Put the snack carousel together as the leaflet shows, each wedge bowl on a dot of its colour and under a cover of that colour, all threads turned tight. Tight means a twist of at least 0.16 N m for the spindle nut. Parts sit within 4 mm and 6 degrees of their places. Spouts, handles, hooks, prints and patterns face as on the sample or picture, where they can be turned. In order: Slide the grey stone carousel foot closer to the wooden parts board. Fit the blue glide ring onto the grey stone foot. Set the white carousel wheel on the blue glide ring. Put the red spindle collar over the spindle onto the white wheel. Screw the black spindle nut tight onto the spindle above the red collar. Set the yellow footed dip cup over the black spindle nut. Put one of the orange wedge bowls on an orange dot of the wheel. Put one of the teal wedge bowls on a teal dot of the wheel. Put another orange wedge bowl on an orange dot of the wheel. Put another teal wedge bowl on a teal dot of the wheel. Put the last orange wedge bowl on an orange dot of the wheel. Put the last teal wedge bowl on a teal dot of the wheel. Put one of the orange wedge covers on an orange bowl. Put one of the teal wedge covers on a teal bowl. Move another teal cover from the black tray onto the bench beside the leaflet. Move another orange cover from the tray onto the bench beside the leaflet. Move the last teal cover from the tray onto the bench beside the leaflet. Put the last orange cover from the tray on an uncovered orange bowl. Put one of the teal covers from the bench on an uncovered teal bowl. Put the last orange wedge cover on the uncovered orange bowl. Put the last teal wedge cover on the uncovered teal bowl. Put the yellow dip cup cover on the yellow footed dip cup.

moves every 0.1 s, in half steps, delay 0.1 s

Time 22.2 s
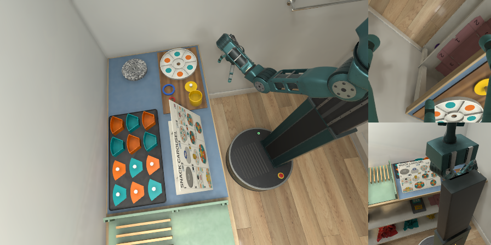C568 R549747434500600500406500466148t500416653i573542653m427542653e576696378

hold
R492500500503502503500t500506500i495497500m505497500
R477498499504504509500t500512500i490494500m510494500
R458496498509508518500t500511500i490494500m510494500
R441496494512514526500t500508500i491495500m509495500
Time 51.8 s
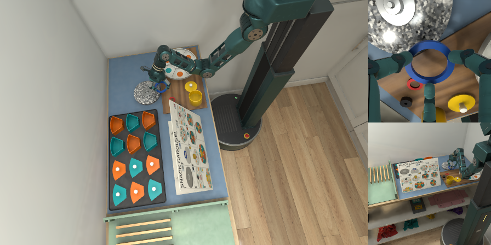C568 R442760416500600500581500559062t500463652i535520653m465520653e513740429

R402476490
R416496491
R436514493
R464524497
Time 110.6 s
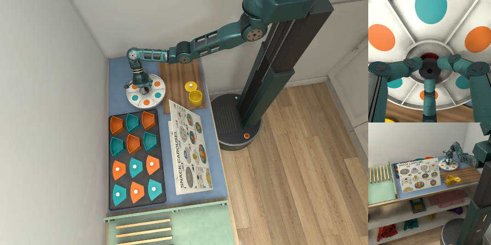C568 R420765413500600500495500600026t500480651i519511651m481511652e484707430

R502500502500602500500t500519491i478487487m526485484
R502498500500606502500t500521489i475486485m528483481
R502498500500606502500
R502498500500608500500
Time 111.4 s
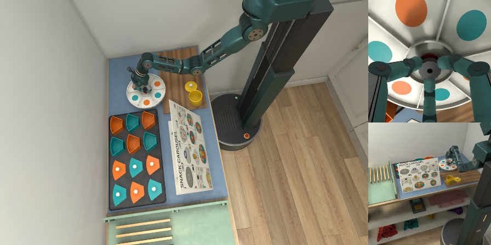C568 R420765414500600500595500532028t500479652i519511651m480511652e499728425

R502500500500420498500t500499500i501501500m499501500
R500500500500398498500t500499500i501501500m498501500
R500500500500394500500t500498499i502501500
R500500500500394500500i501500500
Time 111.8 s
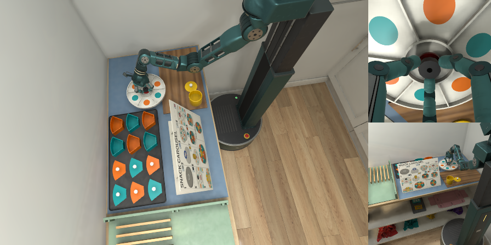C568 R420765413500600501564499577032t500476652i521512651m478513652e496725428

R500500502498396500500t500502500i499500501m502499500
R498498502498406500500i498499501m504498500
R498498500498416500500t500503501i502501501m504498500
R500500500500430500500t500498500m502499500
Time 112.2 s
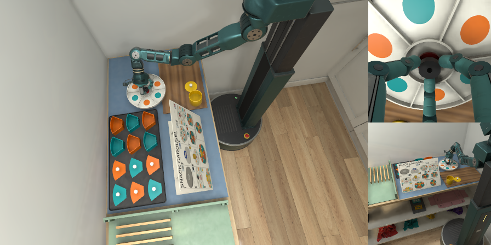C568 R420765413500600500498500600031t500476652i521512652m479512653e487712431

R500500500500458500500t500506497i491495496m510494495
R500500500500482500500t500515493i479488489m521488488
Rt500522489i471483482m529483481
R498498500t500516492i477487487m523487486
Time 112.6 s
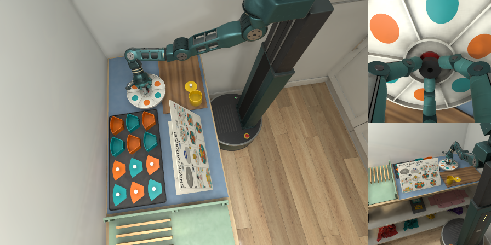C568 R421765414500600500472500596027t500479651i520511651m481511652e481701430

Rt500515493i480488489m521488488
Rt500517492i477487487m524486486
R498498500500510502500t500520490i473485483m527484482
R498498500500540502500
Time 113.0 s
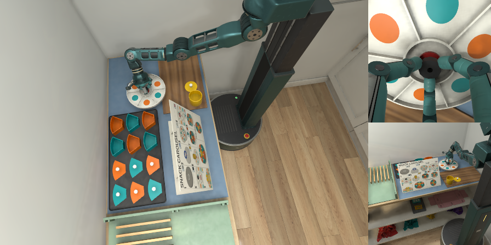C568 R421765414500600500472500596026t500479651i519511651m481511652e481700430

R498498500500566500500
R498498500500586500500
R498498500502596500500t500517492i477487487m524486485
R498498500502604502500t500515493i480489489m521488488
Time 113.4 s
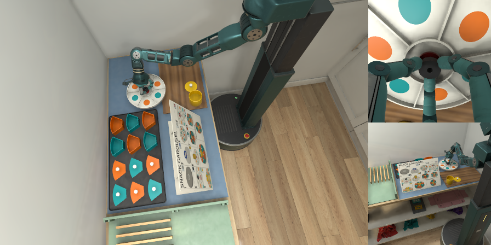C568 R421765413501600500521500598026t500479651i519511651m481511652e488714431

R500498500500606502500t500517492i477487487m524486486
R500498500500608502500t500519490i475486484m526485483
R500498500500606500500i474486484
R500498500500582500500t500509496i487493494m513492493
